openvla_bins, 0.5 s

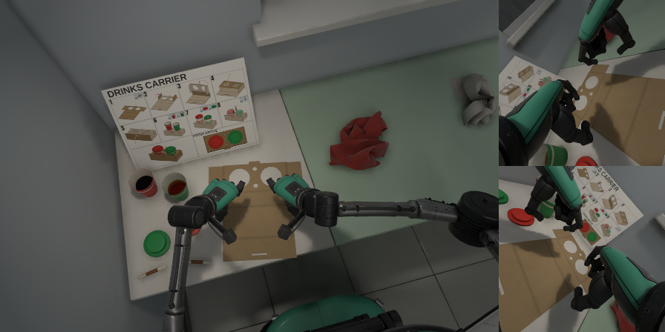R 92 97 955, 0 37 93, -61 -74 29, 31, tips 16 15 107, 16 79 108, 6 43 74, -10 40 66, -21 39 60. L -49 107 960, 10 36 93, -56 79 -25, 30, tips 16 -15 107, 16 -78 108, 6 -44 74, -10 -40 66, -22 -39 60. Base. Camera 1035, -5 -42 -90

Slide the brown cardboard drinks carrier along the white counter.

130 151 184 128 127 126 81 128 128 128 128 128 128 128 128 128 128 128 128 128 128 128 129 149 181 128 127 128 81 128 128 128 128 128 128 128 128 128 128 128 128 128 128 128 128 128 128
